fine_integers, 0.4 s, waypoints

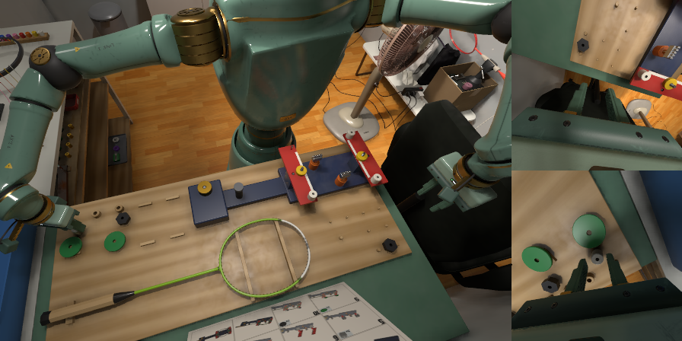R 269 -701 49, -1 1 -100, -46 -89 0, 35. L 576 168 193, 0 1 -100, -100 1 0, 35. Base. Camera 631 -325 733, -45 21 -87, 37 93 3
26910,-70077,4900,-30479,7426,126,3524,57579,16801,19280,-22092,22244,132,3532,0,0,0

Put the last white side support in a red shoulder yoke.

26839,-70249,2843,-30508,7571,26,3524,57596,16783,19261,-22093,22242,135,3532,0,-9,2
